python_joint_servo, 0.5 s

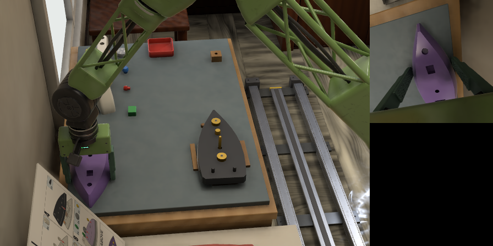R joints -18 42 104 0 34 -112, 816 247 28, 0 0 -100, 77 64 0, 92. Torso joints 586. Base. Camera 70 962 1054, 42 -63 -65, -83 -55 0
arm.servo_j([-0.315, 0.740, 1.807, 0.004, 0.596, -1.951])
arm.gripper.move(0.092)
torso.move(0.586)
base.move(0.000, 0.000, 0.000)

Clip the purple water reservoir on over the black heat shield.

arm.servo_j([-0.311, 0.697, 1.800, 0.005, 0.646, -1.859])
arm.gripper.move(0.084)
